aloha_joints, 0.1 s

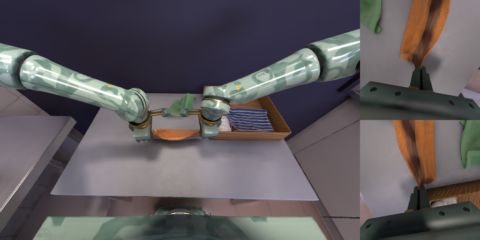R joints 117 23 -126 117 -113 65 -19, 421 -93 901, 12 3 -99, 99 7 12, 3. L joints 115 30 -125 122 99 -69 25, 411 124 900, 12 -2 -99, -99 -7 -12, 3. Torso joints 307. Base. Head 0 52. Camera 153 0 1336, 62 0 -79, 0 -100 0
[2.013, 0.523, -2.188, 2.135, 1.734, -1.198, 0.442, 0.03, 2.034, 0.399, -2.199, 2.048, -1.969, 1.138, -0.336, 0.02, 0.307, 0.000, 0.000, 0.000, 0.000, 0.908]

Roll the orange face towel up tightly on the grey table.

[2.093, 0.546, -2.156, 2.111, 1.854, -1.239, 0.358, 0.01, 2.107, 0.413, -2.158, 2.028, -1.885, 1.187, -0.417, 0.01, 0.307, 0.000, 0.000, 0.000, 0.002, 0.907]
